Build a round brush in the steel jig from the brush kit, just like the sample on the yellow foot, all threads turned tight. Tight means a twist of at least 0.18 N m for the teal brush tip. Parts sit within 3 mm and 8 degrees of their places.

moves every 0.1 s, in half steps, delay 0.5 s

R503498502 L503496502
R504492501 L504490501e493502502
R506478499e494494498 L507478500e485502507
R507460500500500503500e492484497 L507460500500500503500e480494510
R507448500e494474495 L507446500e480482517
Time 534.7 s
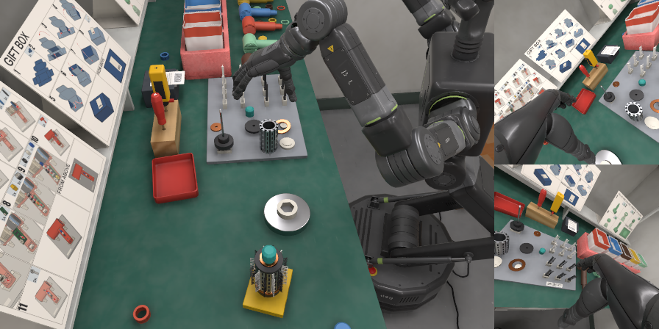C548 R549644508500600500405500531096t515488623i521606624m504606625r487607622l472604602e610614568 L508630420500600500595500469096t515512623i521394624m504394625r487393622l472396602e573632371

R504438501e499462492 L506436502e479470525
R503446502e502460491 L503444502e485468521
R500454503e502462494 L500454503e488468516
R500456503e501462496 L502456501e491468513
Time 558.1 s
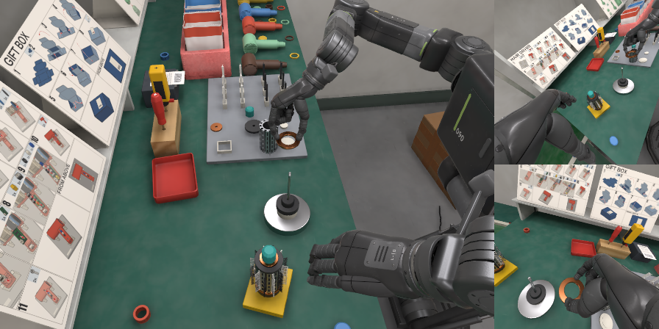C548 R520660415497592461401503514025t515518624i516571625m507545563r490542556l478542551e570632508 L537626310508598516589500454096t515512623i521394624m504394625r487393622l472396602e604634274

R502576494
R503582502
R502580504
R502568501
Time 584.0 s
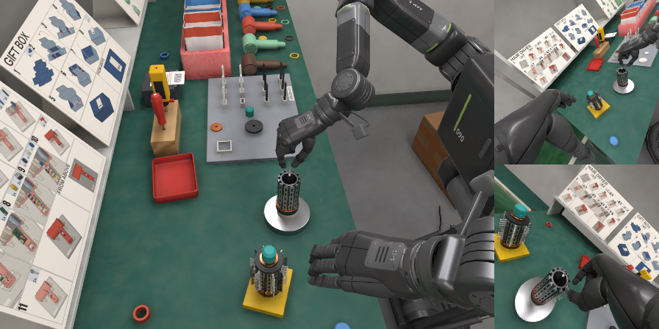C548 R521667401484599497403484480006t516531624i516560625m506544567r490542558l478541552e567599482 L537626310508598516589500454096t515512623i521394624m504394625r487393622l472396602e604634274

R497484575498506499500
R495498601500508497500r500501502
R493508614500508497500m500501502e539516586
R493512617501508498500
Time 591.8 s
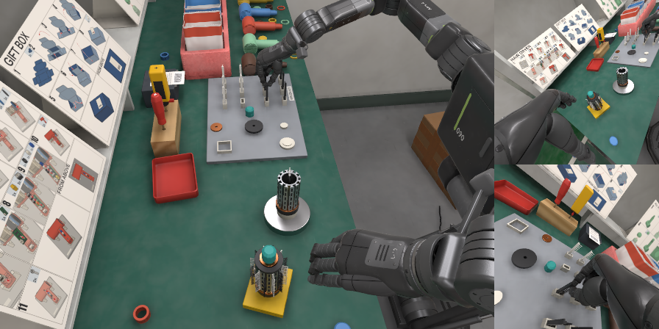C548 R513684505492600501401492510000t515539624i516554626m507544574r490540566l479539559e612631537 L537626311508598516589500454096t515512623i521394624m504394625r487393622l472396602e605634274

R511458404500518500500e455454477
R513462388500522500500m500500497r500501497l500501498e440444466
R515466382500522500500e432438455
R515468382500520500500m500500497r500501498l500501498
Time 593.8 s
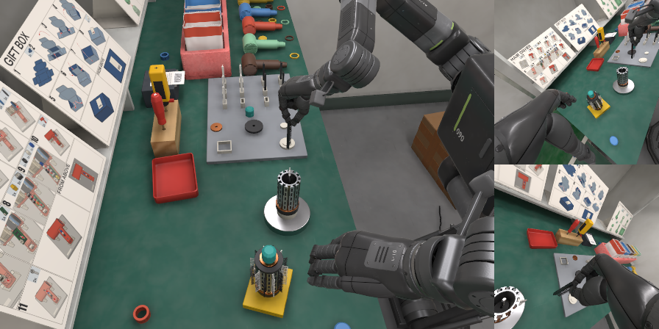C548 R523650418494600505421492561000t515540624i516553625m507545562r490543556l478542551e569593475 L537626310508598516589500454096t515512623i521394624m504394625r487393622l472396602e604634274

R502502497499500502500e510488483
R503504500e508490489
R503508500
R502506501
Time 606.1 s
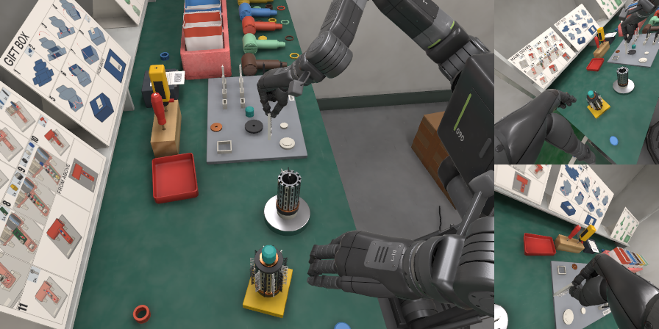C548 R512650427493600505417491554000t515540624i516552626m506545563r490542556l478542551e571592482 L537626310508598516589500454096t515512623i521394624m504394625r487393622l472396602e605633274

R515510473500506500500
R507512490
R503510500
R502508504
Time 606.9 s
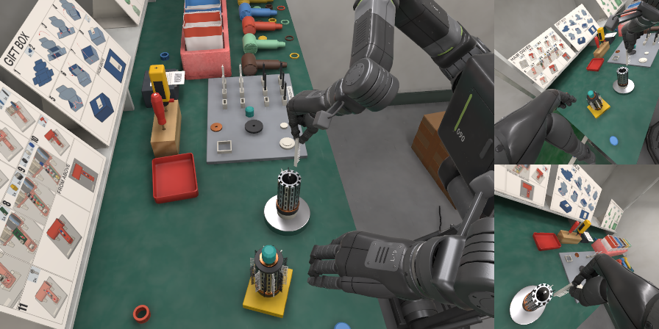C548 R525644399494600506428491569000t515540624i516552626m506545563r490542556l478542551e571588454 L537626310508598516589500454096t515512623i521394624m504394625r487393622l472396602e604633274

hold
hold
Rt503514495r499501499
R503498502
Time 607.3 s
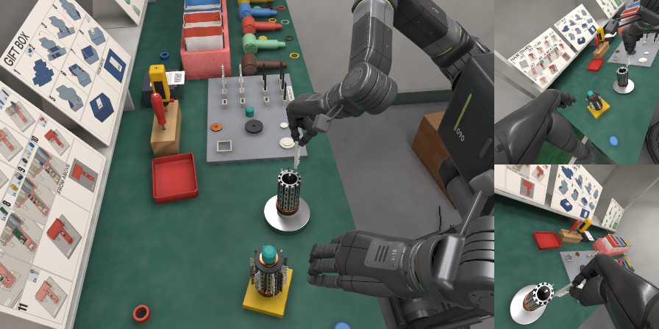C548 R525647399494600506428491569000t515540624i516552626m506545563r490542556l478542551e570589454 L537626310508598516589500454096t515512623i521394624m504394625r487393622l472396602e604633274

R505498504
R504498505
R504498505
hold
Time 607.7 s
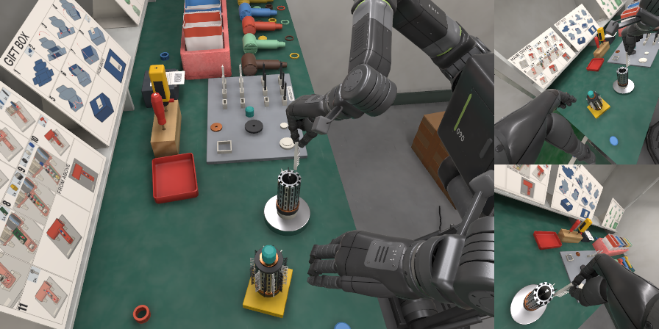C548 R525647399494600506428491569000t515540624i516552626m506545563r490542556l478542551e570589454 L537626310508598516589500454096t515512623i521394624m504394625r487393622l472396602e604633274

hold
hold
hold
hold
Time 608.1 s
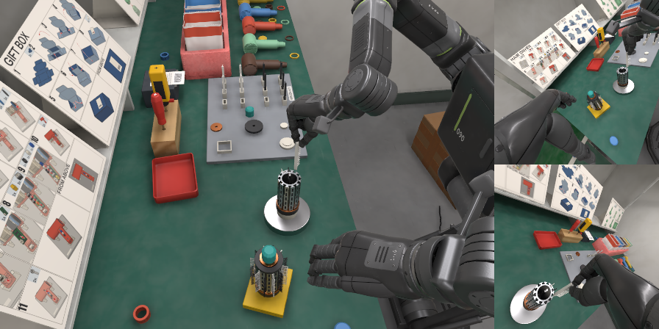C548 R525647399494600506428491569000t515539624i516552626m506545563r490543556l478542551e570589454 L537626310508598516589500454096t515512623i521394624m504394625r487393622l472396602e604633274

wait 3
R500502503500496503500
R500506503500492503500
R500508503500492503500
R503506502
R502506501
R502508501
R503510502
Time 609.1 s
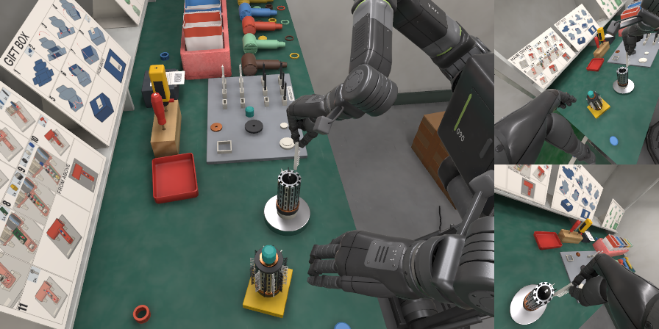C548 R525647399493600506427490568000t515539624i516552626m506545563r490543556l478542551e570589454 L537626310508598516589500454096t515512623i521394624m504394625r487393622l472396602e604633274

R502508504
R502504504
hold
hold
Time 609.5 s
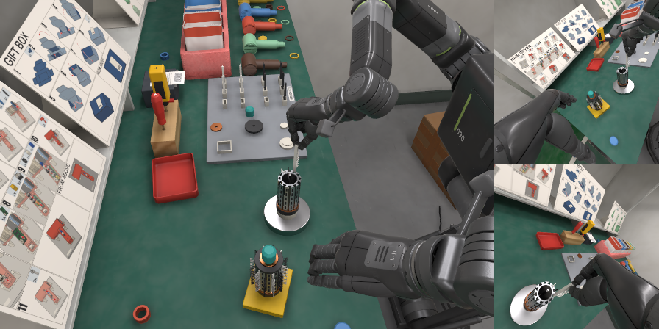C548 R525649399492599506426490566000t515539624i516552626m506545563r490543556l478542551e570589455 L537626310508598516589500454096t515512623i521394624m504394625r487393622l472396602e604633274

hold
R500522503500484500500
R500548503500470500500e491512523
R499564504498460499500e487518531
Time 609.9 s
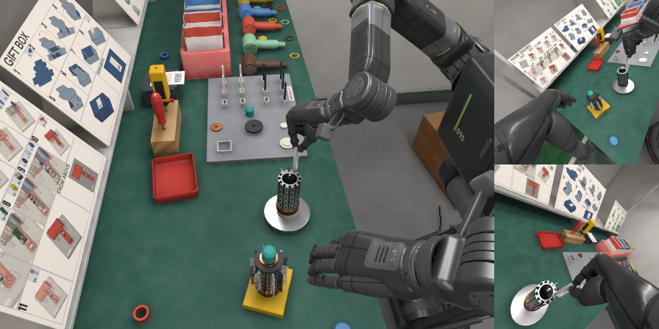C548 R525651399492599506426490566000t515539624i516552626m506545563r490543556l478542551e569590455 L537626310508598516589500454096t515512623i521394624m504394625r487393622l472396602e604633274

R501562506500458500500
R500552503500458500500
R500538503499460502500
R499524504497462500500
R496510505500462500500
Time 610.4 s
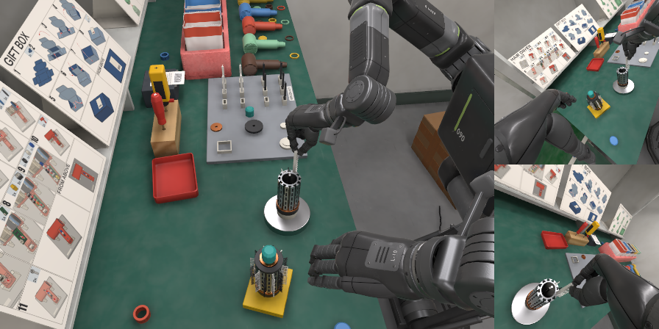C548 R525655399491599506420490559000t515539624i516552626m506545563r490543556l478542551e568591457 L537626310508598516589500454096t515512623i521394624m504394625r487393622l472396602e604633274

R492504507500462500500
R492502507500464500500
R492500507500464500500
R491498506500464500500
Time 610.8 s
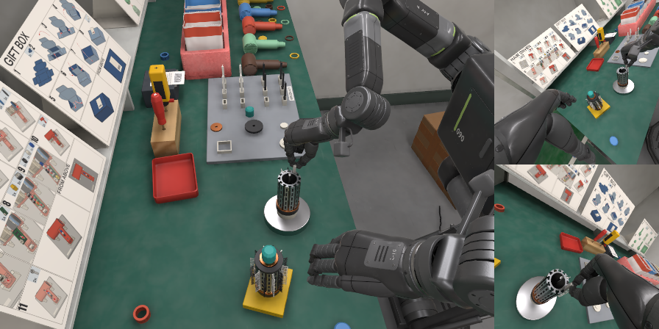C548 R524666400490599503406490534000t515539624i516552626m506545563r490543556l478542551e566595464 L537626310508598516589500454096t515512623i521394624m504394625r487393622l472396602e604633274

R489498504498462499500
R492498504497466500500t501510496i502490496
R496494502499478502500t500503499i500497499
R500492503t500499500i500501500
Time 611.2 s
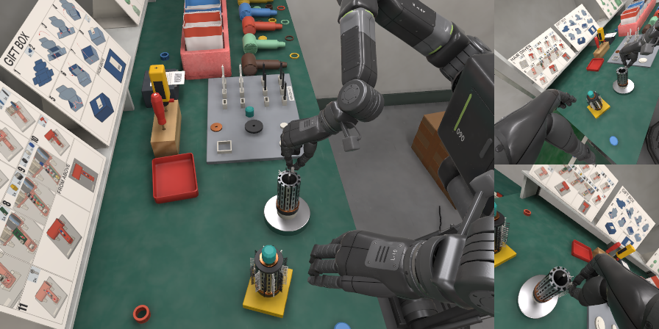C548 R523668400490599500401490509000t516539624i516552626m506545563r490543556l478542551e566597473 L537626310508598516589500454096t515512623i521394624m504394625r487393622l472396602e604633274

R502492501500498500500t500499500i500501500
Rt500498500i500501500
Rt500498500i500502500
Rt500495500i499507500m500500502r500499501l500499501
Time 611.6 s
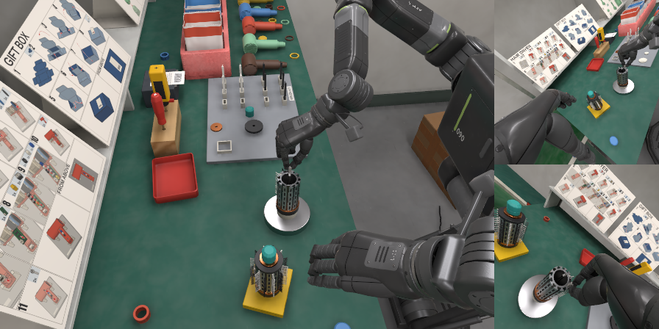C548 R521668401491600498402490485000t516539624i516552626m506545563r490543556l478542551e566600481 L537626310508598516589500454096t515512623i521394624m504394625r487393622l472396602e604633274

Rt500493500i499509500m500501504r500499502
Rt499496500i499507500m500499506r500498506l501498505
Rm500499503r500499504l501499504
Rm500498505l501498504
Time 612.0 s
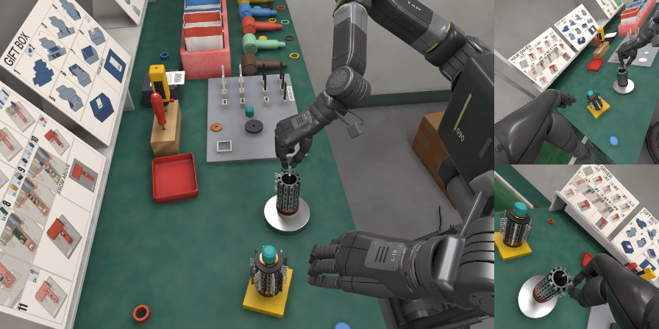C548 R521667400490600497402490480000t516537625i516554626m506545563r490543556l478542551e567600482 L537626310508598516589500454096t515512623i521394624m504394625r487393622l472396602e605633274

R503490502i500500499r501498503l501499503
R503474502m500499504r501498503
R503464517m500500502r500499503
R504470545500504500500m500500502l500500502
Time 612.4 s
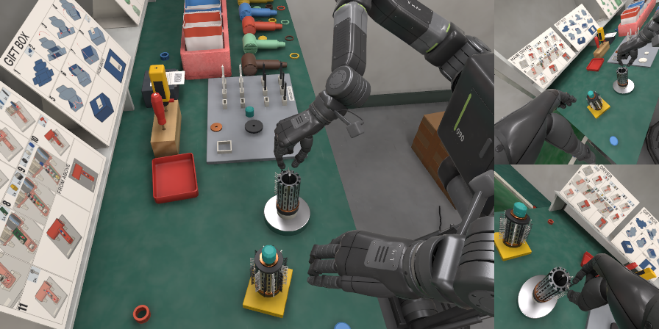C548 R521667401490600497402490480008t516531625i515562626m506545567r490541558l478540553e567600482 L537626310508598516589500454096t515512623i521394624m504394625r487393622l472396602e604633274

R506486576500506500500r500501501e531494560
R508500600500508500500r500501501e538504580
R510508612500508500500r500501501e544514589
R511512617501508498500e548522593
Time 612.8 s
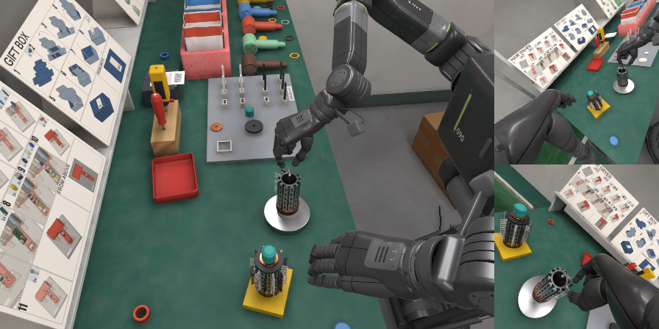C548 R521665401491600497402490480007t515531625i516562625m506543572r491539563l479538557e567599482 L537626310508598516589500454096t515512623i521394624m504394625r487393622l472396602e604633274

R511510617501508498500r500500501e554526589
R509510616500510500500e558532587
R511512617500510500500e564538585
R511512617500510500500e569542578
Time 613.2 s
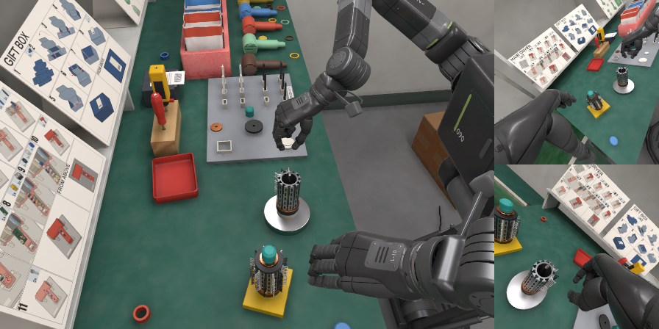C548 R521662413490599497402490484007t515531625i516563625m506543574r490540565l479538559e573598493 L537626310508598516589500454096t515512623i521394624m504394625r487393622l472396602e604634274

R511512617501508498500e571548572
R508510618501508498500e575550567
R509510616501508498500e574562562
R509512616501510498500e573574556
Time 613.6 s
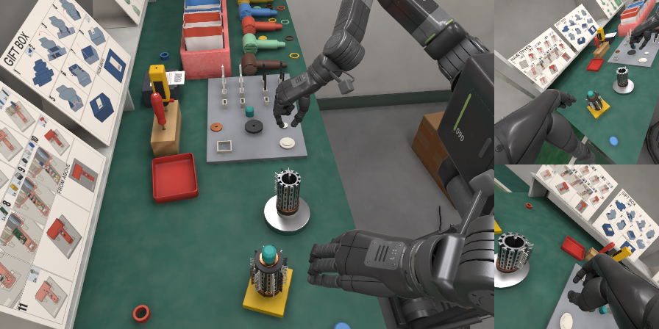C548 R523664436491600498401490490007t515531625i516563625m506543574r490540566l479538559e583604512 L537626310508598516589500454096t515512623i521394624m504394625r487393622l472396602e605634274

R509512616502510501500e576568546
R509512616502510501500
R509510616500510500500
R509512616501510498500
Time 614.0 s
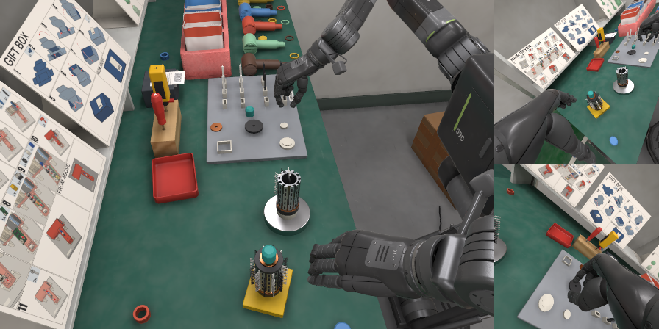C548 R524667459491600499401491495007t515531625i516563625m506543574r490540566l479538559e597613527 L537626310508598516589500454096t515512623i521394624m504394625r487393622l472396602e604634274

R509518603501508498500
R506524584503508500500
R503530557
R501532528500504500500
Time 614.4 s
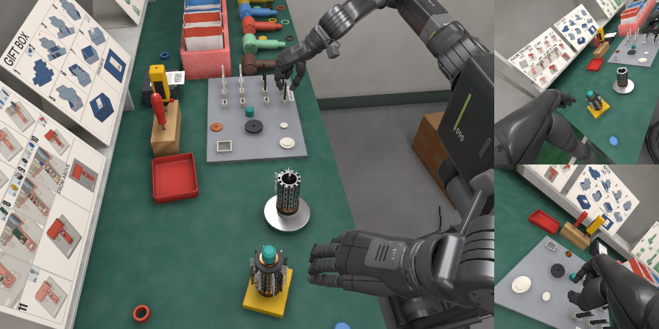C548 R526670482491600499400491502007t515531625i516563625m506543574r490540566l479538559e612626536 L537626311508598516589500454096t515512623i521394624m504394625r487393622l472396602e604634274

R501528506500502500500
hold
hold
hold
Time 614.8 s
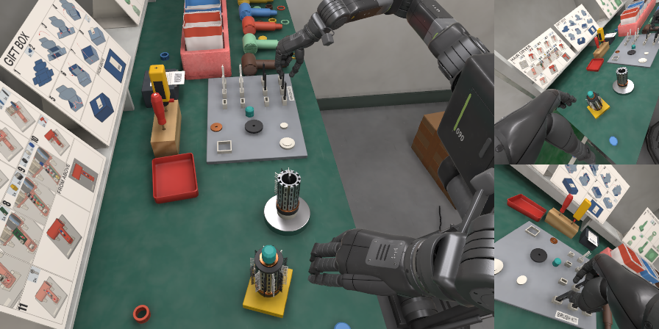C548 R527673502491600500401491508007t515531625i516563625m506543574r490540566l479538559e624636540 L537626311508598516589500454096t515512623i521394624m504394625r487393622l472396602e604634274

hold
hold
hold
R498498499
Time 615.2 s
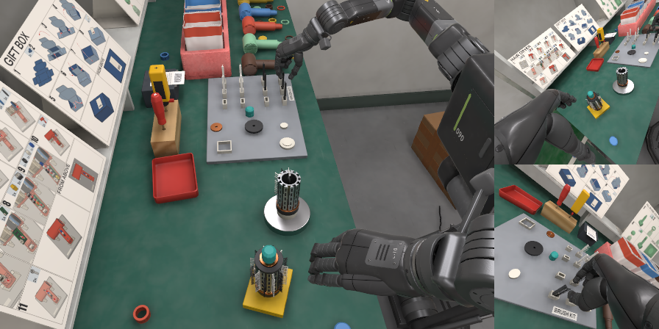C548 R528679506491600501401491509007t515531625i516563625m506543574r490540566l479538559e626639540 L537626311508598516589500454096t515512623i521394624m504394625r487393622l472396602e604634274

R497498498
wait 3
R502510501
R503522500t500503500i500499501
R503528500t500505500i500497501
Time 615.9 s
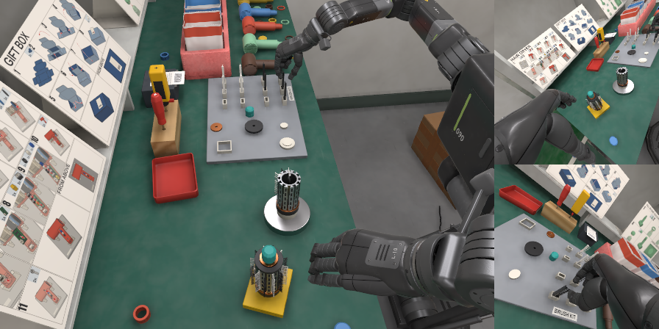C548 R527678505491600501401491509007t515531625i516563625m506543574r490540566l479538559e625638540 L537626311508598516589500454096t515512623i521394624m504394625r487393622l472396602e604634274

R501524498t500505500i500496500
R500516500t500505500i501493500
Rt500505500i501494500
Rt500505500i501494500
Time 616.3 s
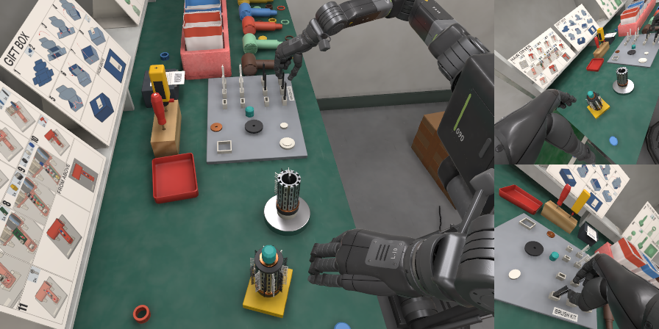C548 R527680505491600501401491509007t515531625i516563625m506543574r490540566l479538559e625638540 L537626311508598516589500454096t515512623i521394624m504394625r487393622l472396602e604634274

Rt500505500i501494499
Rt500504498i500494498l500501500
R500492500t501509496i501490496m500500497r500500498l500501498
R500478500t501513494i502487494r500500497l501500497
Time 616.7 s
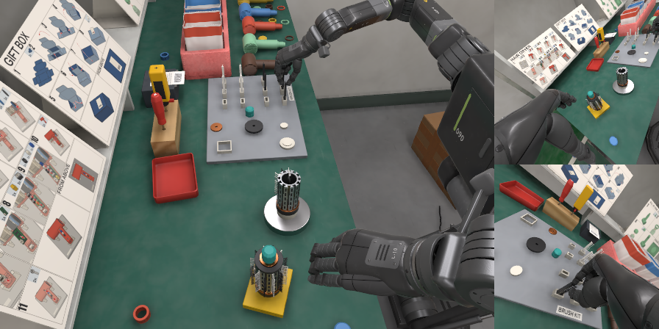C548 R527684505491600501401491509000t515537625i516557626m506543574r490540566l479538559e626639540 L537626311508598516589500454096t515512623i521394624m504394625r487393622l472396602e604634274

R500466497i502488495m500500497l501501497
R500462490i502488495m500500497r500500497l501501497
R501464471500504500500t502512496m500500497r500500497
R499466444500510500500m500500497r500500497l500500498
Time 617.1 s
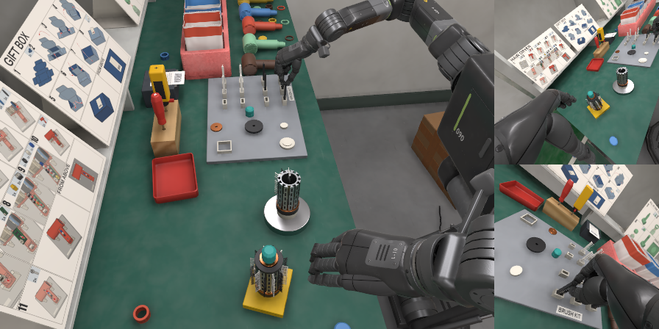C548 R527684505491600501401491509000t515539625i516554626m506543574r490540566l479539559e626639540 L537626311508598516589500454096t515512623i521394624m504394625r487393622l472396602e604634274

R499466417500516500500
R497466396501520498500m500500497r500500497l500500498
R499464387501520498500
R498464384500520500500m500500497r500501498l500501498e403422453
